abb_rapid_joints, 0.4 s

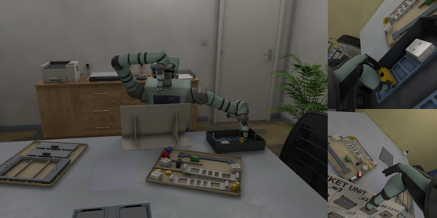R joints 158 50 -86 98 -112 108 -133, 486 4 349, 0 0 -100, 100 0 0, 81, tips 13 -10 103, 18 89 104, 3 90 105. L joints 3 67 37 119 89 -99 59, 469 493 55, 0 0 -100, -96 -26 0, 24, tips 12 -14 104, 12 -65 105, 5 -37 53. Torso joints 88. Base. Camera 2015 208 742, -94 -12 -31, -12 99 0
T_ROB_R: MoveAbsJ [157.7,50.0,-86.4,98.2,-112.5,108.0,-133.5], vmax, fine, tool0;
T_ROB_R: g_MoveTo 80.6;
T_ROB_R: Set_thumb [12.6,-10.4,103.3];
T_ROB_R: Set_index [17.8,89.0,104.3];
T_ROB_R: Set_middle [3.4,89.6,105.3];
T_ROB_L: MoveAbsJ [2.8,66.6,36.8,119.0,89.3,-99.2,58.6], vmax, fine, tool0;
T_ROB_L: g_MoveTo 24.2;
T_ROB_L: Set_thumb [11.6,-14.2,104.3];
T_ROB_L: Set_index [11.8,-64.7,105.1];
T_ROB_L: Set_middle [5.4,-37.5,52.5];
Set_torso [88.0];
Set_base [0.0,0.0,0.0];

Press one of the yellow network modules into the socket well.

T_ROB_R: MoveAbsJ [157.8,50.0,-86.4,98.1,-112.5,108.0,-133.6], vmax, fine, tool0;
T_ROB_L: MoveAbsJ [3.4,67.3,33.8,121.3,84.8,-100.6,60.0], vmax, fine, tool0;
T_ROB_L: g_MoveTo 8.8;
T_ROB_L: Set_thumb [15.4,-53.2,88.4];
T_ROB_L: Set_index [18.5,-26.2,89.3];
